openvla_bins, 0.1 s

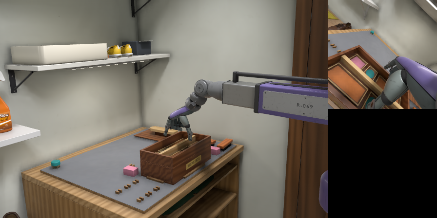R 55 109 1247, 1 98 22, -87 -10 48, 65, tips 15 -10 122, 16 103 119, 6 37 91, -8 31 79, -18 32 70. Base. Camera 535, -3 -97 -22

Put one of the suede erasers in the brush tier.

130 127 130 128 128 128 169 128 131 128 128 125 129 128 128 128 128 128 128 128 128 128 128 128 128
